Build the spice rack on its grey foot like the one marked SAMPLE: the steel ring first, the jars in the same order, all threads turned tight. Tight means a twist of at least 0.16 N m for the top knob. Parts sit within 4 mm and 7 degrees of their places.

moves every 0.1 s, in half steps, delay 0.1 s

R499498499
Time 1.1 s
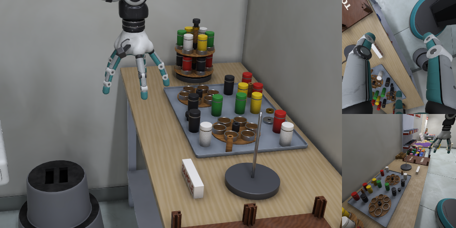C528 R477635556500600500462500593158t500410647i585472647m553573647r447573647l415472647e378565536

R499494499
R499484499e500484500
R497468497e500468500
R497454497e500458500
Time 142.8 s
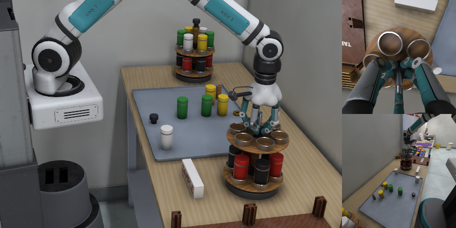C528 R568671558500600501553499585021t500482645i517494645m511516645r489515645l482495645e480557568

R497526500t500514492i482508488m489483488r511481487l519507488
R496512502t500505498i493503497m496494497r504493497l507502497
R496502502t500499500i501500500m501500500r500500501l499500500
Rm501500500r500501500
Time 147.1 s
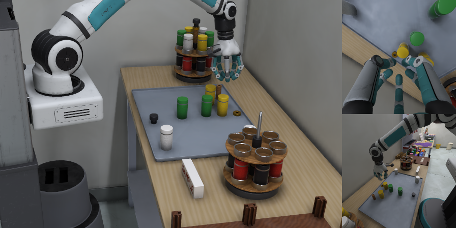C528 R557679677512599494506505600032t500476647i522493646m514519646r486519646l478493646e477572620

R487530598500488497500
R486530596498490496500
R487526583498490496500
R491522567500490497500
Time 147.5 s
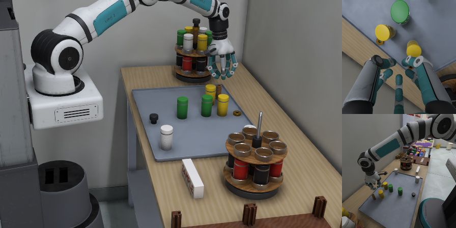C528 R554686699515599493498507600032t500476647i522493646m514519646r486519646l478493646e478587632

R494514548
R496510534501496499500
R497504519
hold
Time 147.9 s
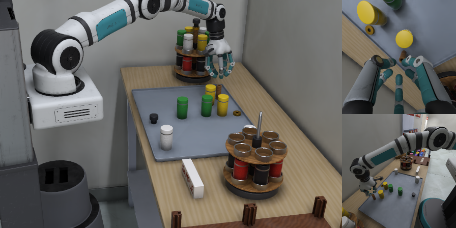C528 R553689709516598494493507600032t500476647i522493646m514519646r486520646l478493646e478600638

R498496496
hold
R498500496
R498516496
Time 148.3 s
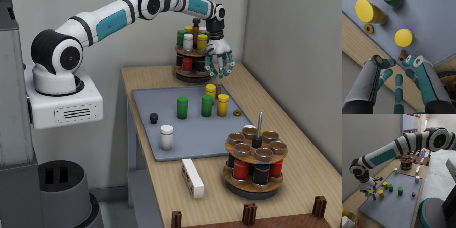C528 R553689709516598494493507600032t500476647i522493646m514519646r486519646l478493646e478601639

R498534496
R498548496
R498552496t500502500i499500500m500499500r500499500l501500500
R497546494t500505500i496501500m498497500r502496500l504501500
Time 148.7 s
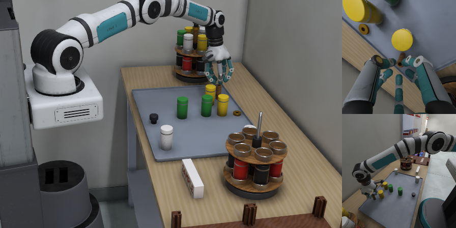C528 R553698709516598494493507600032t500476647i522493646m514519646r486519646l478493646e478604639

R498530496t500505500
R498514496t500505500i495501500m498497500r503496500
Rm497497500r503497500l504501500
Rt500503498i496501498m498497498r503497498l503501498
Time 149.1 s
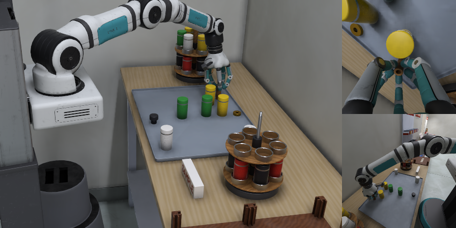C528 R553704709516598494493507600023t500482647i518494647m512517646r488516646l481494646e479608640

Rt500502500i499501500m500499500r501499500l500500501
Rt500501500m499498500l502501500
Rt500501500i498501499m499498500r502498499l501501500
Rt500505497i491503495m495494496r506492495l508503496
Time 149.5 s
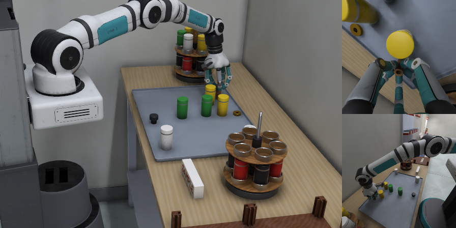C528 R553704709516598494493507600020t500483647i517494647m511515646r489515647l483494646e479608640

Rt500510495i486504492m492489493r509488492l512504493
Rt500510494i486504492m492489492r509488492l512504493
hold
hold
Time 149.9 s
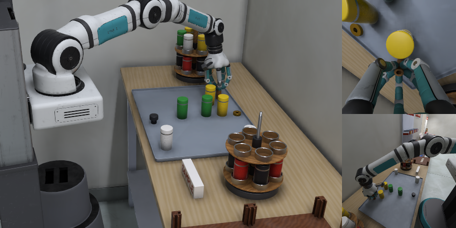C528 R553704709516598494493507600017t500484646i516495646m510514645r490514646l485495645e479608640

hold
hold
R500496494
hold
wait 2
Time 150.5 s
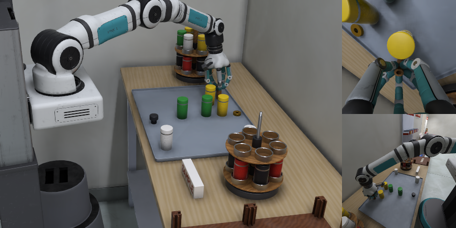C528 R553704708516598494493507600017t500484646i516495646m510513645r490514646l485495645e479608640

R498476496
R498452493
R500424482
R501412466
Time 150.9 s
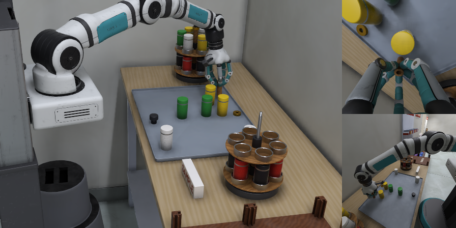C528 R553697708516598494493507600017t500484646i516495646m510513645r490514646l485495645e478604639

R506412443
R507426423500500503500m493491494r509489492l510503495
R508442408
R510454399
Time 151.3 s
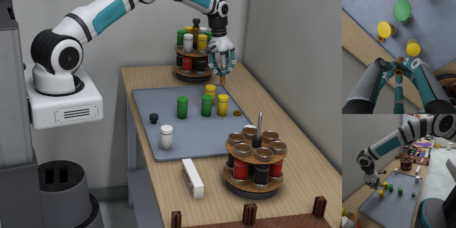C528 R555681695516599495493506600017t500484646i516495646m510513645r490514646l485495645e477586632

R510460396
R510462396500500503500
R510462396
R510462396
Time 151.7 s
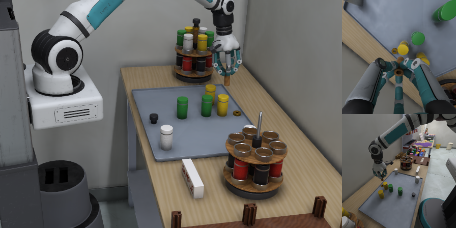C528 R557673673515599495493506600017t500484646i516495646m510513645r490514646l485495645e475570620

R510462396
R510462396
R510464396500500503500
R510464396
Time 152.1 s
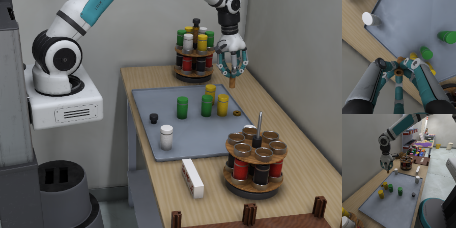C528 R559665652514599495493506600017t500484646i516495646m510513645r490514646l485495645e472559608

R512462395
R510462396
R510462396
R510464396500500503500i486503492l509504495
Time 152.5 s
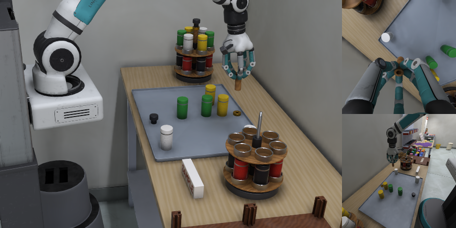C528 R561658630513599496493505600017t500484646i516495646m510513645r490514646l485495645e469552597

R510464396
R510464396
R510462396
R510462396
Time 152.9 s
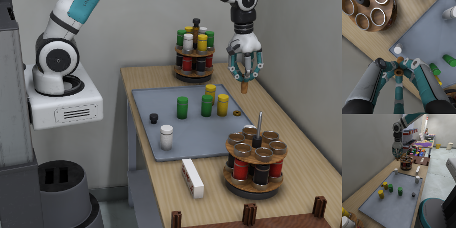C528 R563650608512599496493505600017t500484646i515494645m510513645r490514646l485495645e466547587

R510462396499502501500
R510464396
R512464397501500501500
R512464397
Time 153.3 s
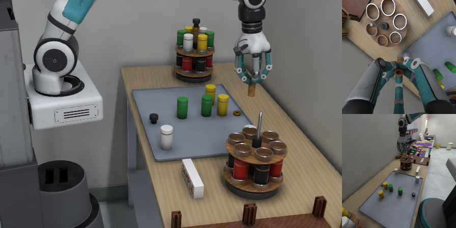C528 R566643586511599496493505600017t500484646i515494645m510513645r490514646l485495645e463545580

R512464397499500501500
R508466402
R507480415
R506494430500500500500
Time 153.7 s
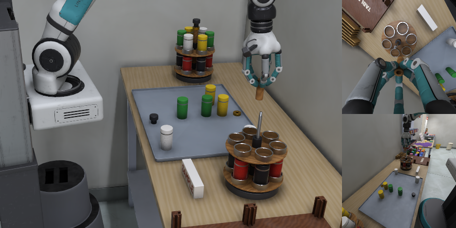C528 R568636565510599496493504600017t500484646i515494645m510513645r490514646l485495645e463545573

R503512457
R500522482
R497518497
R497506500i487504492r509488491l509503495
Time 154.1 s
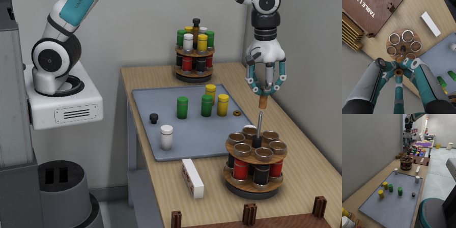C528 R569639557510599497493504600017t500484646i515494645m510513645r490514646l485495645e465546570

hold
hold
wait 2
R496498502
hold
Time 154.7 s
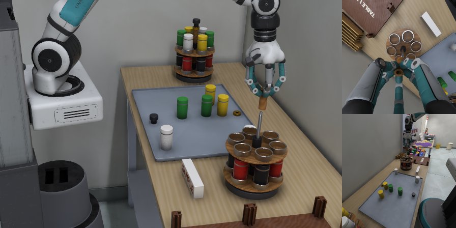C528 R569639557510599496493504600017t500484646i515495645m510513645r490513645l485495645e465546570

hold
hold
R500502500
R499506501501500501500
R499510501
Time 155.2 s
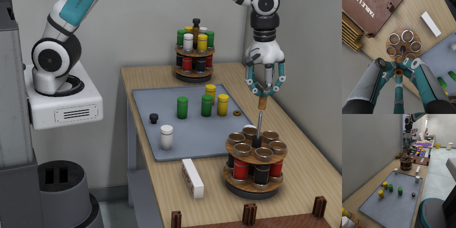C528 R569640558510599497493504600017t500484646i515495645m510513645r490513645l485495645e466546570

R497510500500500503500r509489492l508503496
R497510500
R497508500
R497510500
